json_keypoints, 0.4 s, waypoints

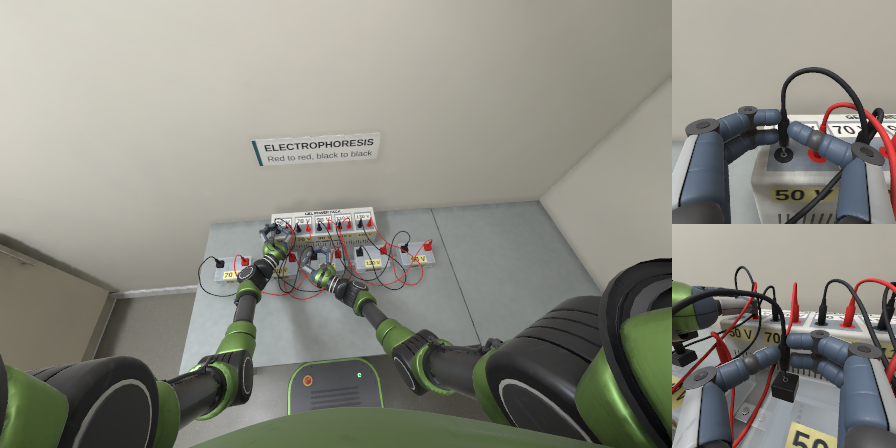R 554 43 926, 94 34 3, 34 -94 6, 6, tips 0 -12 128, 12 11 130, -12 12 130. L 655 174 961, 100 0 -3, 0 -99 -10, 6, tips 0 12 128, 12 -11 130, -12 -11 130. Base. Camera 103 -6 1782, 55 -5 -84, -9 -100 0
{"right": {"points": [441.3, 2.1, 922.5, 549.7, 55.0, 925.3, 558.5, 30.6, 927.0], "thumb": [0.0, -11.8, 127.8], "index": [11.5, 10.9, 130.3], "middle": [-11.5, 11.7, 130.4]}, "left": {"points": [535.5, 173.7, 964.8, 655.4, 160.8, 959.3, 655.5, 186.5, 962.0], "thumb": [0.0, 11.8, 127.8], "index": [11.5, -11.1, 129.9], "middle": [-11.5, -11.2, 130.3]}, "base": [0.0, 0.0, 0.000]}

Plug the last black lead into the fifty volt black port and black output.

{"right": {"points": [441.6, 2.3, 916.4, 551.1, 52.4, 919.3, 557.8, 33.6, 920.6], "thumb": [0.0, -8.3, 125.6], "index": [11.5, 8.2, 128.7], "middle": [-11.5, 9.5, 128.9]}, "left": {"points": [534.4, 172.3, 965.1, 654.0, 163.3, 954.0, 654.0, 183.2, 956.1], "thumb": [0.0, 8.1, 125.8], "index": [11.5, -8.7, 128.5], "middle": [-11.5, -7.5, 128.6]}}
